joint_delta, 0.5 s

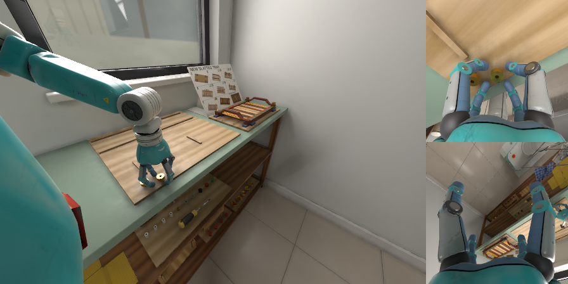R joints 93 30 -51 85 94 -113 -14, 444 -61 394, 0 0 -100, 0 100 0, 126, tips 0 -73 123, 72 0 123, 0 72 123, -72 0 123. L joints 16 77 -52 126 -123 70 64, 264 377 22, -1 0 -100, 99 17 0, 42, tips 0 28 123, 28 0 123, 0 -28 123, -28 0 123. Torso joints 535. Base. Head 42 32. Camera 143 60 331, 63 57 -53, 67 -74 0

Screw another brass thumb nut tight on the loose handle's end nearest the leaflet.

L500500500501500500500492t500496500i496500500m500505500r506500500 B500500500
